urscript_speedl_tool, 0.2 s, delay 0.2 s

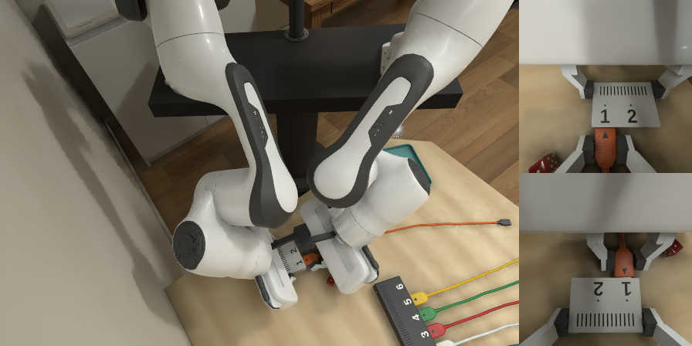R -17 703 230, 47 86 18, 36 0 -93, 70. L 49 706 234, -64 72 -25, -36 0 93, 21. Camera 722, -8 84 54, 100 9 0

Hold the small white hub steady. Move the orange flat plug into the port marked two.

speedl(in_tool([-0.013, 0.000, 0.004, 0.00, 0.00, 0.00]), a=5) # right
rq_move(65) # right
speedl(in_tool([-0.026, 0.001, -0.025, 0.00, 0.00, 0.00]), a=5) # left
rq_move(253) # left
